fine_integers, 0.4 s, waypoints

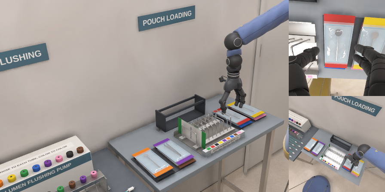R 556 -432 76, -1 0 -100, -30 -95 0, 93, tips 0 -59 176, 15 57 178, -15 57 178. Base. Camera 21 936 859, 57 -69 -44, -79 -61 -6
55608,-43206,7592,31021,-4786,-161,9350,0,-5874,17645,1517,5730,17791,-1517,5721,17797,0,0,0

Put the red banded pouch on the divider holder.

55632,-43226,3297,30949,-4780,-203,9386,0,-5905,17645,1517,5764,17791,-1517,5757,17797,2,-10,0
